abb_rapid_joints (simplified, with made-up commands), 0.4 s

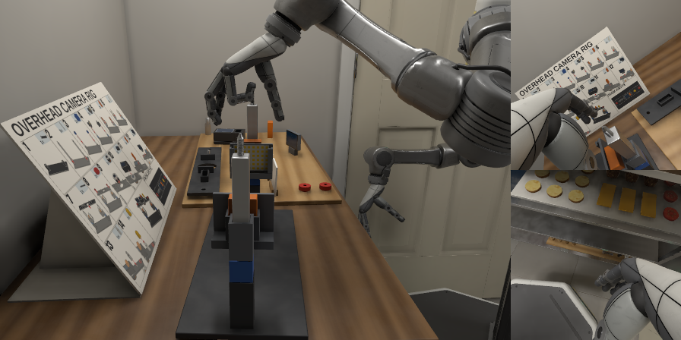R joints 2 14 -33 97 -155 86 -162, 300 -20 556, -62 1 -78, 73 36 -58, 104, tips 9 -10 133, 25 112 135, 7 113 135, -11 113 131. L joints -18 73 37 129 61 -94 55, 421 603 1026, -1 -6 -100, -81 -58 4, 99, tips 9 7 134, 25 -110 136, 7 -107 135, -11 -43 71. Torso joints 671. Base. Camera 7 1220 1177, 51 -79 -33, -84 -54 0
T_ROB_R: MoveAbsJ [2.1,13.7,-33.4,97.2,-154.7,86.4,-162.0], v10, fine, tool0;
T_ROB_R: g_MoveTo 103.7;
T_ROB_R: Set_thumb [8.8,-10.0,133.1];
T_ROB_R: Set_index [24.9,112.3,134.9];
T_ROB_R: Set_middle [6.5,112.7,135.3];
T_ROB_R: Set_ring [-11.4,113.1,131.3];
T_ROB_L: MoveAbsJ [-17.7,73.0,37.3,129.0,61.0,-93.9,55.0], v10, fine, tool0;
T_ROB_L: g_MoveTo 98.9;
T_ROB_L: Set_thumb [9.2,6.9,133.9];
T_ROB_L: Set_index [25.3,-109.8,135.6];
T_ROB_L: Set_middle [7.0,-106.5,135.2];
T_ROB_L: Set_ring [-10.5,-43.4,71.2];
Set_torso [670.9];
Set_base [0.0,0.0,0.0];

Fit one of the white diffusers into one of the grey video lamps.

T_ROB_R: Set_thumb [8.8,-9.9,133.1];
T_ROB_R: Set_index [24.9,112.2,134.9];
T_ROB_R: Set_ring [-11.4,113.0,131.4];
T_ROB_L: MoveAbsJ [-14.3,78.6,42.7,126.7,69.9,-98.0,51.1], v200, fine, tool0;
T_ROB_L: g_MoveTo 69.6;
T_ROB_L: Set_thumb [11.2,-7.9,133.4];
T_ROB_L: Set_index [25.2,-93.6,134.8];
T_ROB_L: Set_middle [7.0,-89.1,135.1];
T_ROB_L: Set_ring [-10.5,-43.5,70.7];
